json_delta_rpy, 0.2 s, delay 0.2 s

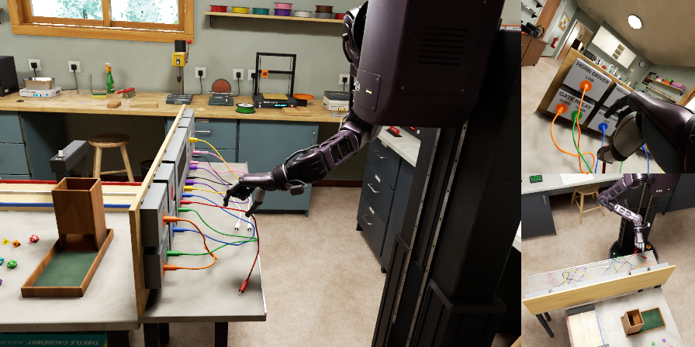R 330 -159 191, 46 5 -89, 86 -25 44, 29, tips 2 10 104, 17 68 106, 6 37 58, -8 35 51, -18 34 46. Base. Camera 355 652 611, -9 -92 -38, -100 7 6

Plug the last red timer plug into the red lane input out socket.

{"arm": {"position": {"x": -2.1, "y": -2.2, "z": 2.5}, "rotation": {"roll": -3.2, "pitch": -4.8, "yaw": -4.1}, "grip": 0.42}}
